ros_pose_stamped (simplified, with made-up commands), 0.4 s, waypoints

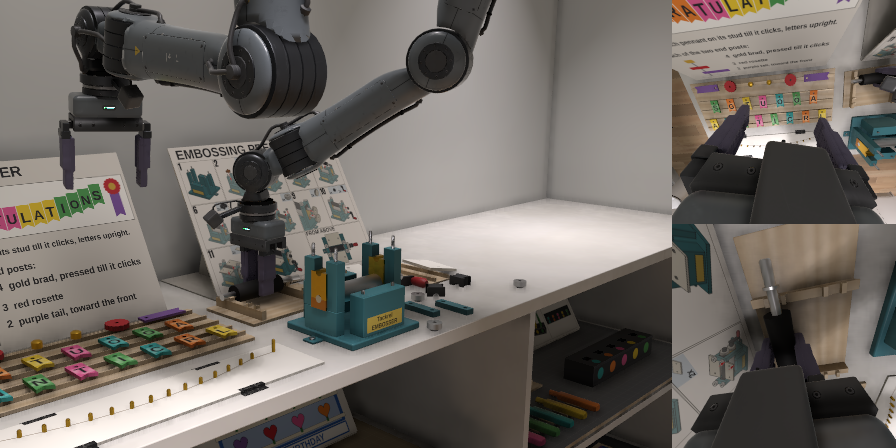R 405 -41 31, 0 0 -100, -100 -5 0, 31. L 400 246 253, 10 0 -99, -29 -96 -3, 94. Base. Camera -635 790 413, 70 -69 -20, -70 -71 1
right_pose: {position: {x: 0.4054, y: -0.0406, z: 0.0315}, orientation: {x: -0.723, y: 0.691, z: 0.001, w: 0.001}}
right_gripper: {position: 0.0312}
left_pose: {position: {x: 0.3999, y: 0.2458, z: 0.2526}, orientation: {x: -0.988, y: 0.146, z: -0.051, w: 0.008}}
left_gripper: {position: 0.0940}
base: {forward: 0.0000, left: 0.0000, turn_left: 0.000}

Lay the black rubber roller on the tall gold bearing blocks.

right_pose: {position: {x: 0.4028, y: -0.0412, z: 0.0829}, orientation: {x: -0.723, y: 0.691, z: 0.000, w: 0.001}}
right_gripper: {position: 0.0000}
base: {forward: 0.0000, left: 0.0001, turn_left: 0.000}
